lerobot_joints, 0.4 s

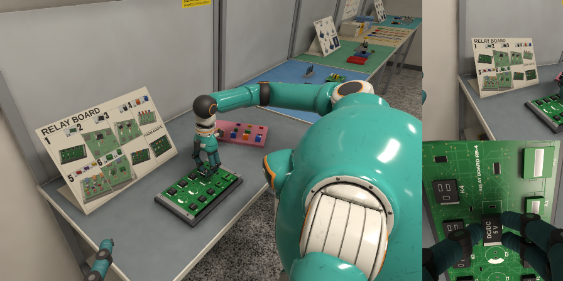R joints 76 40 -58 106 80 -98 -90, 414 -62 77, -2 5 -100, -98 22 3, 15, tips 0 -17 145, 12 15 147, -12 15 147. L joints 7 46 63 107 -65 86 -123, 349 479 326, 76 -64 -7, -64 -77 6, 126, tips 0 75 145, 12 -74 147, -12 -74 147. Torso joints 479. Base. Camera 61 555 664, 40 -74 -55, -88 -47 -1
{"right_j1.pos": 75.9, "right_j2.pos": 40.1, "right_j3.pos": -57.5, "right_j4.pos": 105.5, "right_j5.pos": 80.5, "right_j6.pos": -97.6, "right_j7.pos": -90.2, "right_grip.pos": 12, "right_thumb_x.pos": 0.0, "right_thumb_y.pos": -16.8, "right_thumb_z.pos": 145.1, "right_index_x.pos": 11.5, "right_index_y.pos": 15.2, "right_index_z.pos": 146.7, "right_middle_x.pos": -11.5, "right_middle_y.pos": 15.2, "right_middle_z.pos": 146.7, "left_j1.pos": 6.6, "left_j2.pos": 46.4, "left_j3.pos": 63.3, "left_j4.pos": 106.7, "left_j5.pos": -65.3, "left_j6.pos": 85.8, "left_j7.pos": -123.2, "left_grip.pos": 100, "left_thumb_x.pos": 0.0, "left_thumb_y.pos": 75.1, "left_thumb_z.pos": 145.4, "left_index_x.pos": 11.5, "left_index_y.pos": -74.1, "left_index_z.pos": 146.5, "left_middle_x.pos": -11.5, "left_middle_y.pos": -74.1, "left_middle_z.pos": 146.5, "t1.pos": 479.4, "forward.pos": 0.0, "left.pos": 0.0, "turn_left.pos": 0.0}

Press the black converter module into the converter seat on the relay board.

{"right_j1.pos": 75.4, "right_j2.pos": 39.8, "right_j3.pos": -58.1, "right_j4.pos": 105.2, "right_j5.pos": 79.7, "right_j6.pos": -96.9, "right_j7.pos": -91.2, "right_grip.pos": 0, "right_thumb_x.pos": 0.0, "right_thumb_y.pos": -4.5, "right_thumb_z.pos": 140.2, "right_index_x.pos": 11.5, "right_index_y.pos": 5.3, "right_index_z.pos": 143.3, "right_middle_x.pos": -11.5, "right_middle_y.pos": 5.3, "right_middle_z.pos": 143.3, "left_j1.pos": 6.6, "left_j2.pos": 46.4, "left_j3.pos": 63.3, "left_j4.pos": 106.7, "left_j5.pos": -65.3, "left_j6.pos": 85.8, "left_j7.pos": -123.2, "left_grip.pos": 100, "left_thumb_x.pos": 0.0, "left_thumb_y.pos": 75.2, "left_thumb_z.pos": 145.4, "left_index_x.pos": 11.5, "left_index_y.pos": -74.1, "left_index_z.pos": 146.5, "left_middle_x.pos": -11.5, "left_middle_y.pos": -74.1, "left_middle_z.pos": 146.5, "t1.pos": 479.5, "forward.pos": -0.2, "left.pos": -0.2, "turn_left.pos": 0.0}
